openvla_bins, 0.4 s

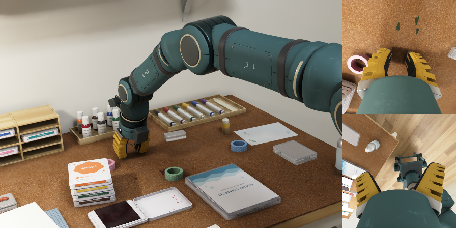R 503 -76 1094, 5 93 37, 95 7 -31, 87. L -106 93 1380, -11 78 62, 86 -23 45, 31. Camera 613, -5 -93 -37

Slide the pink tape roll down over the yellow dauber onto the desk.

128 128 128 128 128 128 254 126 112 119 128 128 128 176
